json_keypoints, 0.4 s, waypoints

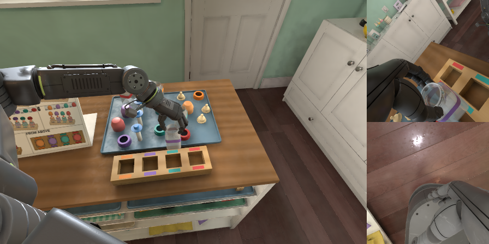R 181 -242 402, 47 69 -56, -40 -40 -83, 81, tips 13 -10 103, 18 89 104, 3 90 105, -11 90 102, -24 88 86. L 459 203 914, 2 0 -100, -26 97 -1, 36, tips 13 -13 104, 20 -62 105, 5 -62 105, -8 -33 49, -18 -33 44. Base. Head 22 48. Camera 125 30 1365, 62 25 -74, 38 -93 0
{"right": {"points": [124.4, -324.3, 468.8, 200.8, -222.1, 443.7, 160.8, -262.1, 360.5], "thumb": [12.6, -10.4, 103.3], "index": [17.7, 89.0, 104.3], "middle": [3.3, 89.6, 105.3], "ring": [-10.5, 89.9, 102.2], "little": [-23.7, 87.9, 85.7]}, "left": {"points": [457.0, 203.2, 1034.1, 452.0, 230.1, 913.9, 466.5, 176.0, 914.3], "thumb": [12.8, -13.3, 104.4], "index": [20.0, -62.0, 105.5], "middle": [5.5, -61.9, 105.3], "ring": [-7.8, -33.2, 49.0], "little": [-17.8, -33.4, 43.9]}, "base": [0.0, 0.0, 0.000], "head": [0.386, 0.838]}

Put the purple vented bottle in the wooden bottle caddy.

{"right": {"points": [124.4, -324.1, 468.7, 200.9, -221.9, 443.6, 160.8, -261.9, 360.4], "thumb": [12.5, -10.3, 103.3], "index": [17.8, 89.0, 104.3]}, "left": {"points": [372.3, 256.6, 1018.6, 366.0, 276.0, 898.6, 378.9, 236.5, 898.7], "thumb": [13.9, -32.2, 100.4], "index": [18.8, -53.1, 103.6], "middle": [5.4, -52.8, 102.8], "ring": [-8.8, -34.2, 48.3], "little": [-17.7, -34.4, 43.4]}, "base": [0.1, -0.1, 0.000], "head": [0.388, 0.838]}
